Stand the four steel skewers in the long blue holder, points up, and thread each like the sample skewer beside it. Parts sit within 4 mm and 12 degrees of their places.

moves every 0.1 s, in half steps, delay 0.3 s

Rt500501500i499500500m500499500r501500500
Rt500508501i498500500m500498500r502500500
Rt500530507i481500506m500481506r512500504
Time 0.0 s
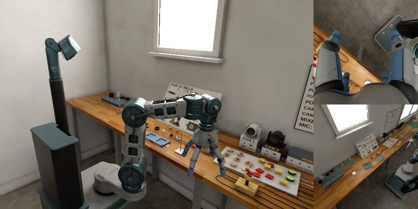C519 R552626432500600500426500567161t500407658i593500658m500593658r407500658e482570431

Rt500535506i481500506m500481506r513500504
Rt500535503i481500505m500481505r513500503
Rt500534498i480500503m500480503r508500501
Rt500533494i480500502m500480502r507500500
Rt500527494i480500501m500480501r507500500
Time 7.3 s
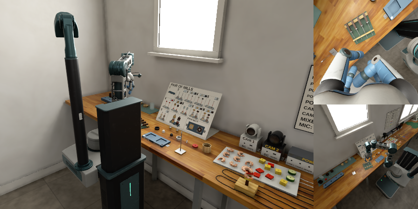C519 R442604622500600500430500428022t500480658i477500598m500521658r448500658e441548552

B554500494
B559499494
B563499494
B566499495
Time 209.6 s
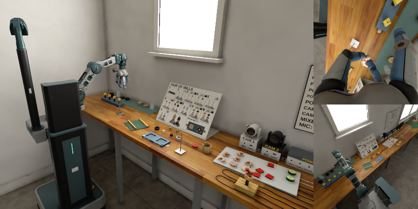C519 R419614714498600496593504536012t500485658i603500653m500516657r398500653e370565668

B518500499
B514500500
B510500500
B505500500
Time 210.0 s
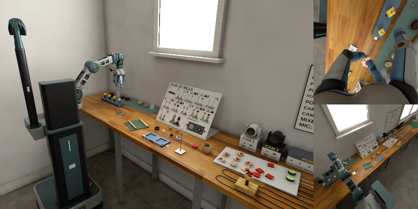C519 R411614722498600496593504536012t500485658i603500653m500516657r398500653e363565675

hold
hold
hold
hold
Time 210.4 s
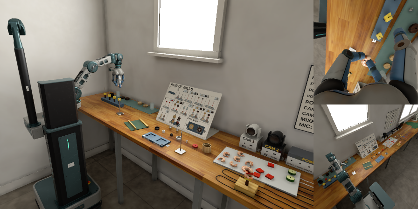C519 R409614724498600496593504536012t500485658i603500653m500516657r398500653e361565677

R497514516505502497500
R495530536508506494500
R491546554506514495500
R491552562503522499500e489518547
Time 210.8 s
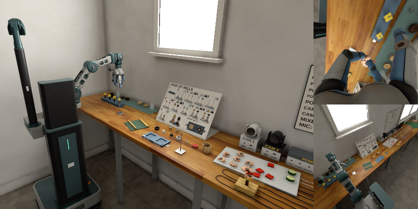C519 R410614724498600496593503536012t500485658i603500653m500516657r398500653e361564677

R492548558500522500500
R491538548501518498500
R497526530503514499500
R498516518
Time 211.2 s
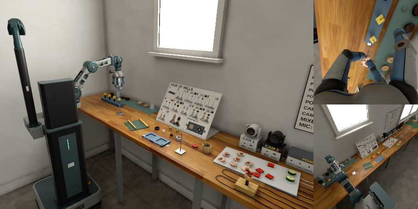C519 R408625737500600499597501523012t500485658i603500653m500516657r398500653e359568685

R496506511500504500500
hold
hold
hold
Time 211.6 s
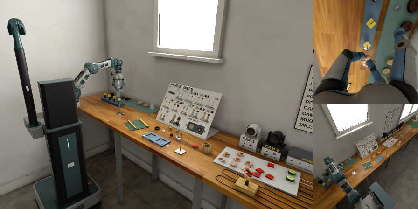C519 R407629741500600500599500517012t500485658i603500653m500516657r398500653e359570688

hold
hold
R502512507
R502522513
